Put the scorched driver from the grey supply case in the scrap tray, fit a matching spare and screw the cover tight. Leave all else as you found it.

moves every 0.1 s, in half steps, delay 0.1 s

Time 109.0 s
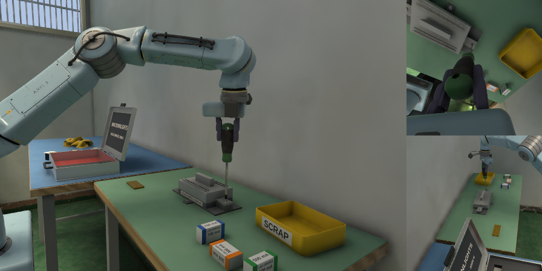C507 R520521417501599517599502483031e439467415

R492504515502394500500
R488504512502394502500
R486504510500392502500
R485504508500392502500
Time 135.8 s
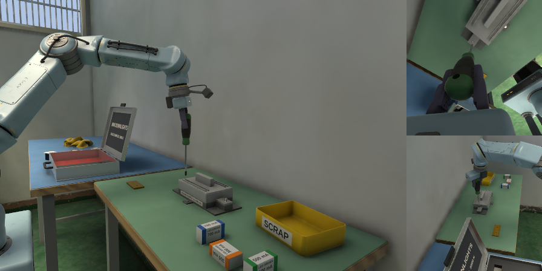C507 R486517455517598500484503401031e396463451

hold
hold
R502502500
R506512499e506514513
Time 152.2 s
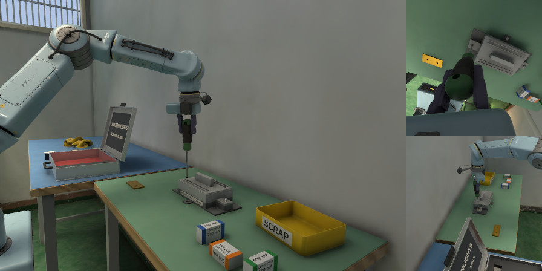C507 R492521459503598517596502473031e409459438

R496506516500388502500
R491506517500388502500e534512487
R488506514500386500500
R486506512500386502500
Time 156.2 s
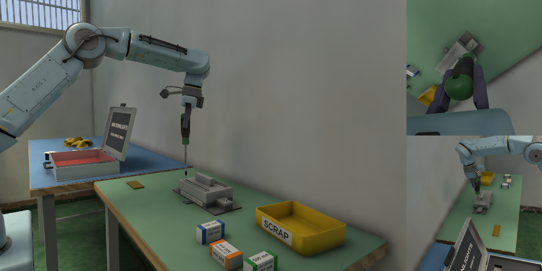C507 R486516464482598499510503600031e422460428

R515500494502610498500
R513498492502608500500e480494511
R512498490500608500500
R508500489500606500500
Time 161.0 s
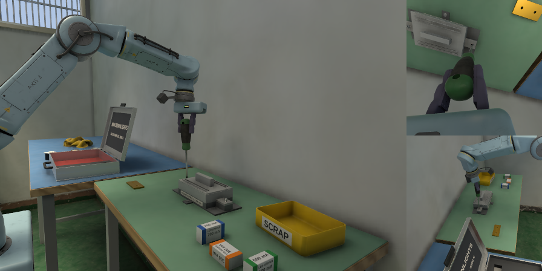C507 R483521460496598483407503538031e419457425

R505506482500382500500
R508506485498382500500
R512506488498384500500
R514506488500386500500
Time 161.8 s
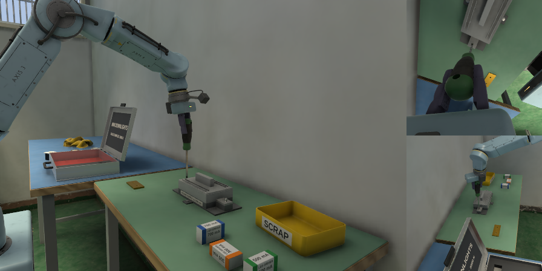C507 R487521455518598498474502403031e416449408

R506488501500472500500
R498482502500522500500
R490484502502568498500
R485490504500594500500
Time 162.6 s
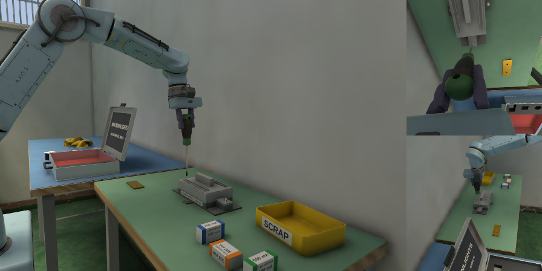C507 R484517456511598487416502445031e415450413

R492498515500616498500
R495498518500618500500
R502500516500616500500
R506502517500618500500
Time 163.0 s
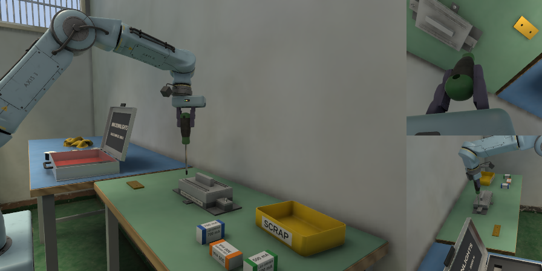C507 R483516460497598483405503532031e417454421

R506500515502618500500
R510500512502616500500
R513500508500614500500e509516520
R515500508500612500500
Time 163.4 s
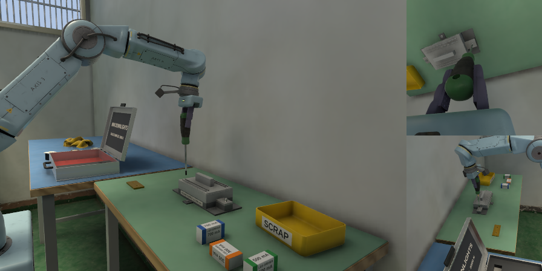C507 R485516463484598492465502594031e422459426

R516500504500610498500
R516500498500610498500
R515500496502610500500
R513500492502608500500
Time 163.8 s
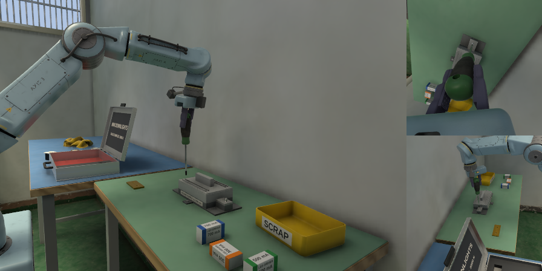C507 R488516464484599506548502588031e421460429

R512498490500606500500
R510498487500608500500
R508500487500606500500e465492521
R504500484500608500500e460494526
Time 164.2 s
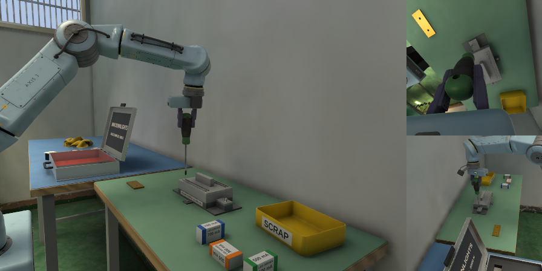C507 R491516461493598517597502525031e417458431

R500500486500606500500e457496528
R496498483500608498500e455500532
R494498483500606498500e454506538
R492498487500606500500
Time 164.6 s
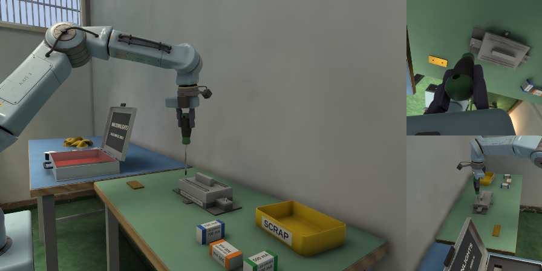C507 R490516458508598516584502447031e407458437

R490500488500606500500
R485500492500608498500
R483500493500610498500
R486500496500592500500
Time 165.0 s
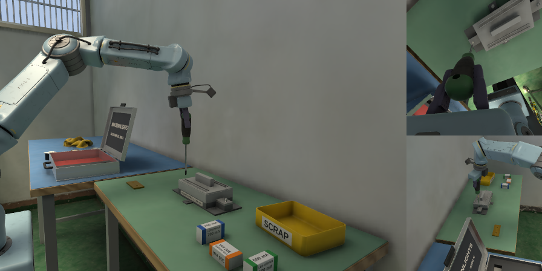C507 R488516455517598506518502402031e398463449

R490500499500566500500e491544547
R494500499500536500500e497534534
R498500502500514500500
hold
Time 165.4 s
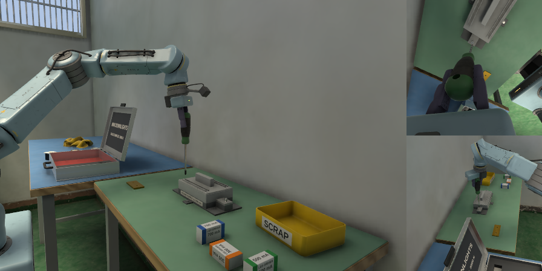C507 R486516455518598498476502403031e395472459

hold
R504514499500498500500
R509526497
R508526499
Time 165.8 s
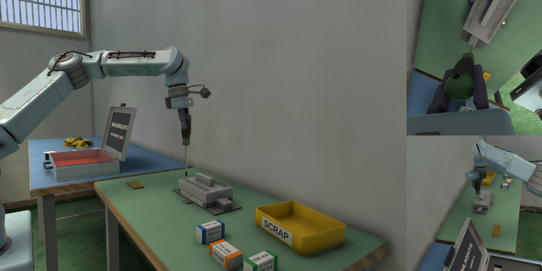C507 R487518455518598498476502403031e396473460

R504518499500496500500
R502510500500476500500
R506506501500452500500
R512506504500420502500
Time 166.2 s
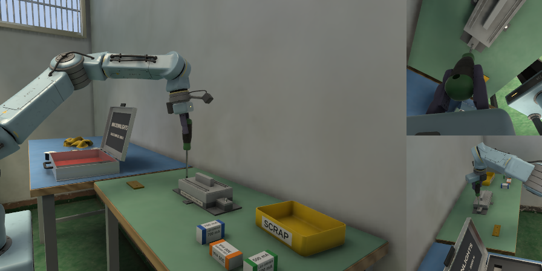C507 R488521455518598500489502401031e397473460

R515506506500396502500
R515506508500386502500
R512506512500386502500
R510506516498384502500
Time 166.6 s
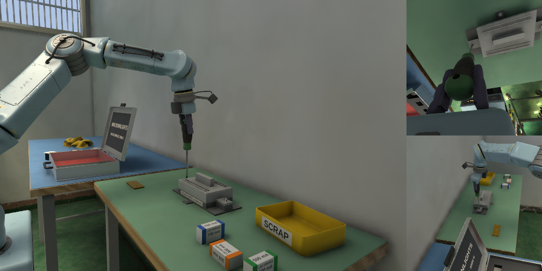C507 R491521456513598512560502420031e402463447

R508506517498386502500
R504506517500388502500
R500508516500386502500
R493508517500386500500
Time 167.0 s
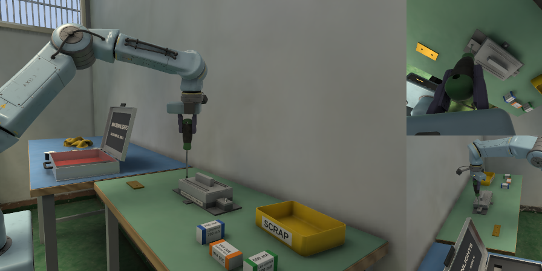C507 R492521460499598518600502494031e412459436

R491508517498386500500
R488508514500386502500
R486508510500386502500
R485508508500388502500
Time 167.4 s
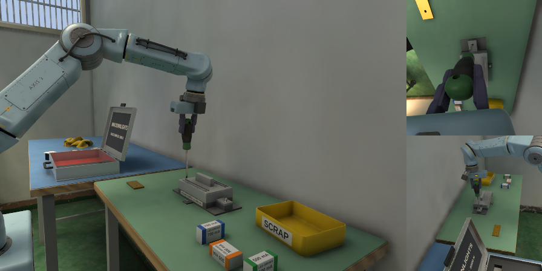C507 R490521463486599510570502572031e420460431

R483508506500388502500
R484508502500386502500e502502498
R482508497500384500500
R483508493500382500500
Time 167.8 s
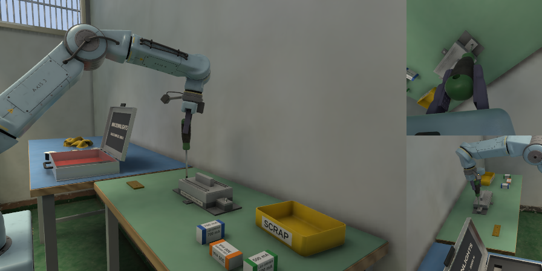C507 R486521463483599496492502600031e423461429

R486506488500380502500
R490506486500380502500
R492506485498382502500
R496506483498380500500
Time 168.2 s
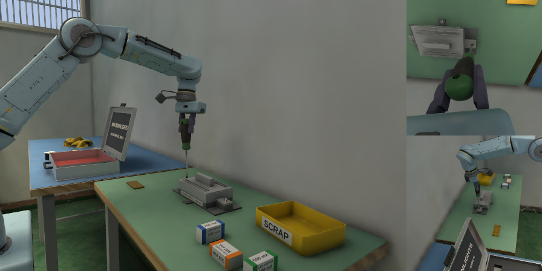C507 R483521461493598484417503556031e420458426

R501506482500380500500
R505506482500380502500
R508506485500382500500
R510508487500384500500
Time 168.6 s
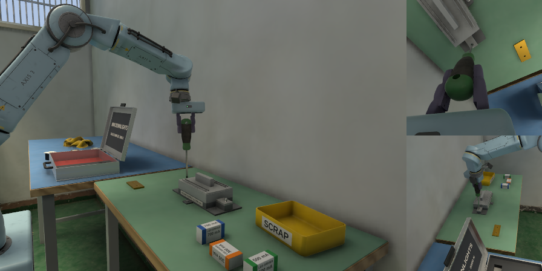C507 R483521457508598484405502470031e417452419

R514508490500386500500
R515508494500390500500
R517508496500396502500
R516508500500402502500
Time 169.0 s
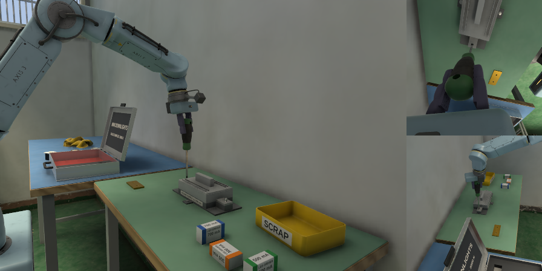C507 R486521455517598495459502409031e415449410

R510508501500434500500
R504508501500472500500
hold
hold
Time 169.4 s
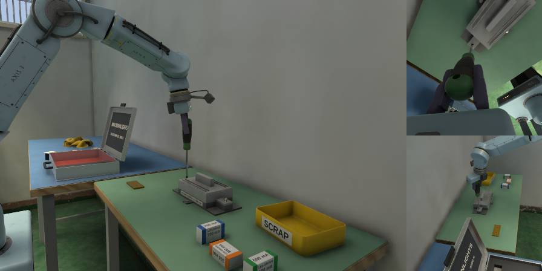C507 R488520455518598501497502400031e417449405

R500484500
R500460500500504500500
R499438492502514500500
R499434480502530502500
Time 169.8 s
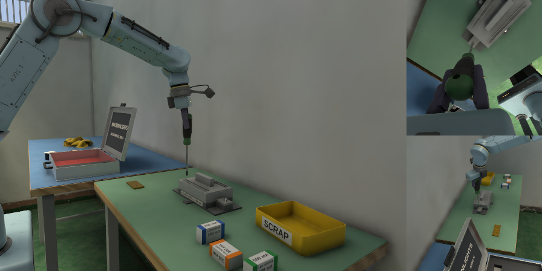C507 R488515455518598501495502400031e416448405

R500454462504556503500
R498478447504580503500
R497494439503594505500
R497498437505596505500
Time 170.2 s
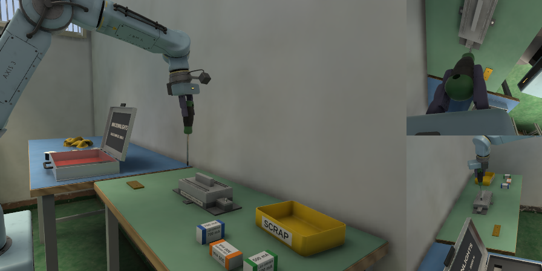C507 R487506445515599496448504414031e412446404

R495500437505598505500
R493500436508598503500
R489502440510598501500
R486504441512598500500
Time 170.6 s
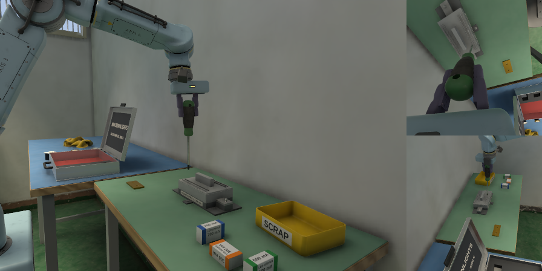C507 R486507432507600493404505473031e410444402

R484506443515598496500
R482508443515598492500
R480508444516596490500
R479510448518596490500
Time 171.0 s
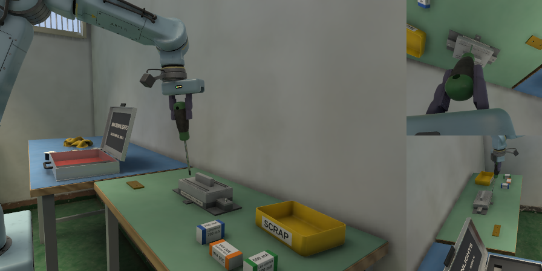C507 R482508419508600500411507546031e403441397

R482512455516592488500
R487516464512584486500
R490518474508578485500
R490518482506572485500
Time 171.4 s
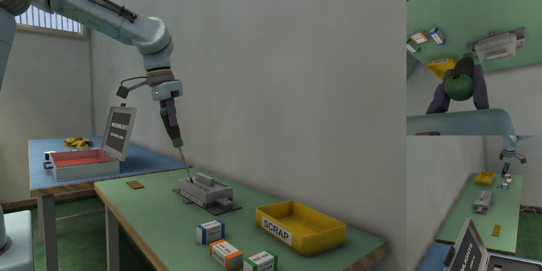C507 R479511410518598502461505592031e394438393

R494520487505568482500e477496507
R495522491501566482500e481498517
R496524499499562482500e489500523
R498524502499558482500e496502526
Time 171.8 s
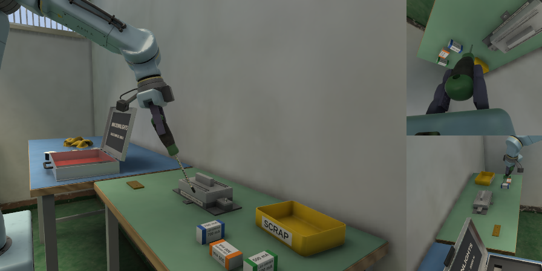C507 R477516407530595492511505599031e389437394

R500526502499558482500
R503530507496558483500
R504534511494556483500
R509542520492556483500
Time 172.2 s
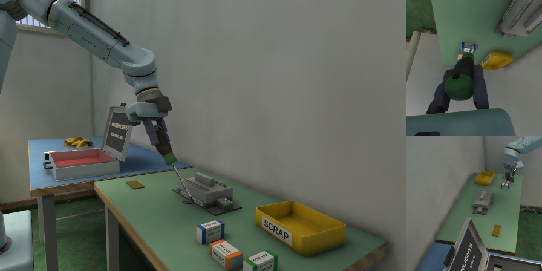C507 R478523408535590475553503585031e390438401

R514548526490556484500
R521556534488554486500
R521558537490546486500
R511556534493530491500
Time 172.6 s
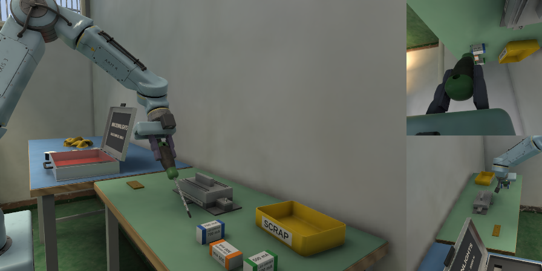C507 R481534414530584454582501557031e398445419

R497554532496512497504
R490554529500502500500
R486556528
R486560526
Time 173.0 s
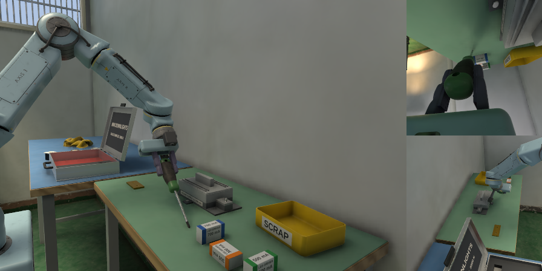C507 R481546421529581449587500549032e403453434

R486562524
R489558519
R492554515
R494548511
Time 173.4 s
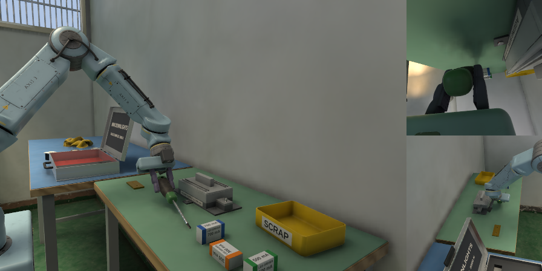C507 R478559426528581449587500549032e405460442

R497540506502500500515
R498522502
R500506502
R500500500
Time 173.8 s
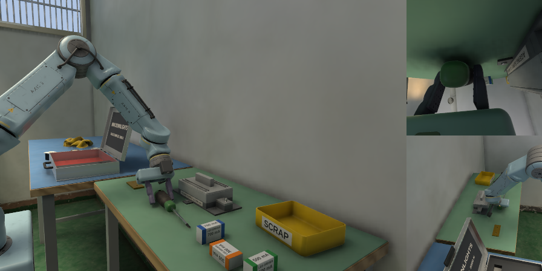C507 R477565427528582450587500549047e407464446

hold
hold
hold
R502454502
R505410505500500500496
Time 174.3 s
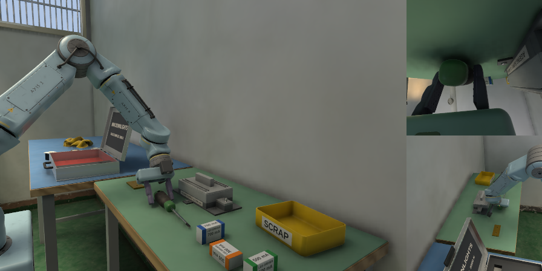C507 R477565427528582450587500549047e407464446

R513402506506500503500
R527422512513498510488
R553454524530496519500e535488455
R578486536545492527500e569514468
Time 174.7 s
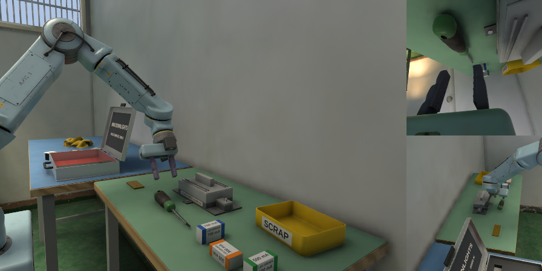C507 R481547429526585454587500549036e404455435

R591504542550490532500e592534479
R593504544552490532500e602550483
R579504540547492527500e593556488
R543504521526494516500e552534492
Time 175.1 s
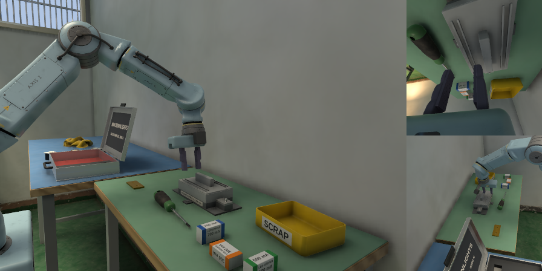C507 R499545438507599488584501555034e422461430

Re517510496
R500500502502500500500
hold
R500510500500500500496
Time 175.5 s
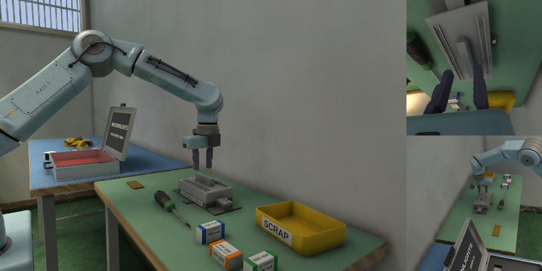C507 R504545440500600500582500557034e428465429

R498532500
R498546498
R498542498
R498528498500500500488
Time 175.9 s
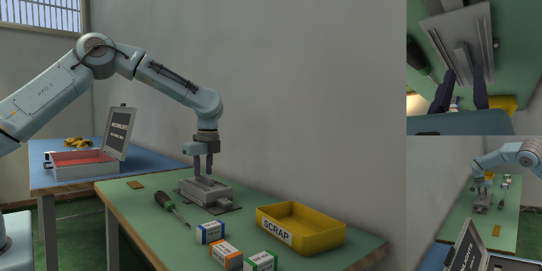C507 R504551440500600500582500557030e430467430

R496514497
R494504497
hold
R500500500
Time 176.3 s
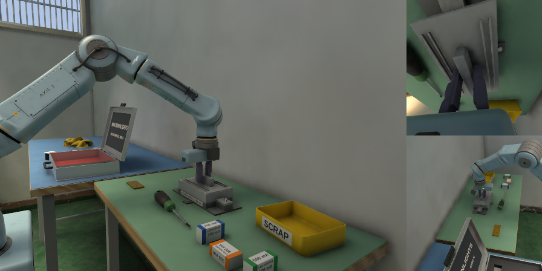C507 R503555440500600500582500557018e430468430

R500500500500500500482
R500500500
hold
hold
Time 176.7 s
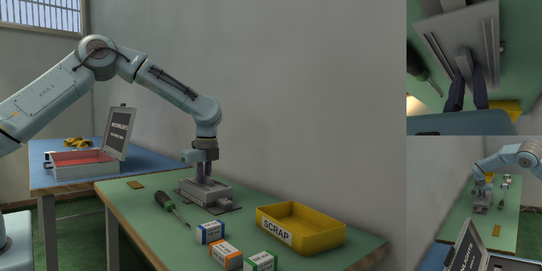C507 R503555440500600500582500557014e430468430

hold
R500492500
R500484500
R500484500
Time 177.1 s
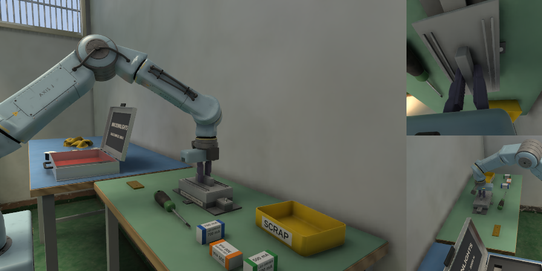C507 R503554440500600500582500557013e430468430

R500490500
hold
R500498500
R500498500
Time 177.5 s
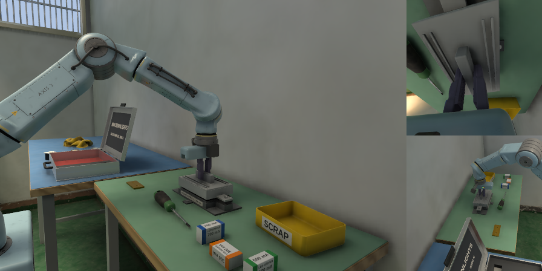C507 R503552440500600500582500557013e430467430

R497476508500494500500
R491448517500484500500
R481450534500466500500
R472476550500452500500
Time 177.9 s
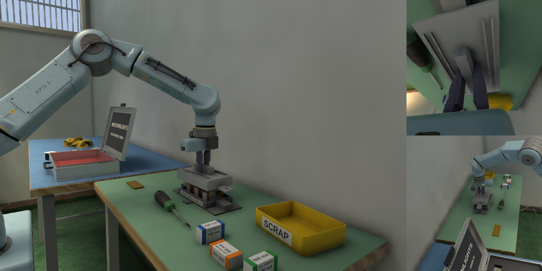C507 R502545442500600500577500564013e428465429

R469494560500444500500
R469498562498440500500
R469498562498440500500
R466498564500440500500
